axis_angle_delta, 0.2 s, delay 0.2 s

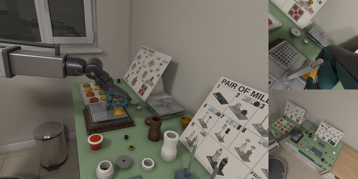R 768 102 65, -3 -4 -100, 94 34 -4, 26, tips 16 17 107, 16 79 105, 6 36 87, -9 31 78, -19 32 71. Base. Camera 791 -561 452, 6 92 -40, 100 -5 4

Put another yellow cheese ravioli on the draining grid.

position: 1.7 6.1 1.2; rotation: -0.09 0.04 1.00 14.8; gripper: 2.6; thumb: 0.0 0.0 0.0; index: -0.1 0.0 0.0; middle: 0.0 0.0 0.0; ring: 0.0 0.0 -0.1; little: 0.1 -0.1 0.0
base: 0.0 0.0 0.0
